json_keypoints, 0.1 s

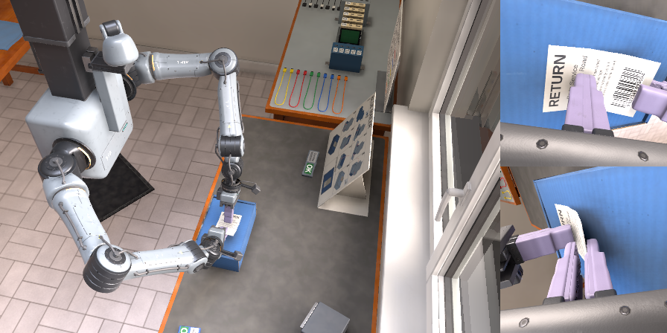R 460 -89 856, 2 82 -58, -1 -58 -82, 10. L 460 -19 840, 0 -37 -93, -1 -93 37, 0. Base. Camera 776 -1042 2310, -15 65 -74, 97 23 0
{"right": {"points": [458.1, -187.5, 924.8, 460.2, -80.7, 868.2, 460.0, -98.1, 843.4]}, "left": {"points": [460.5, 25.6, 951.7, 460.1, -28.6, 844.1, 460.4, -10.1, 836.6]}, "base": [0.0, 0.0, 0.000]}

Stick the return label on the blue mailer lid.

{"right": {"points": [457.5, -192.6, 927.9, 459.8, -85.7, 871.2, 459.5, -103.2, 846.4]}, "left": {"points": [460.0, 24.9, 948.3, 459.5, -29.4, 840.8, 459.8, -10.8, 833.3]}, "base": [0.1, 0.0, 0.000]}
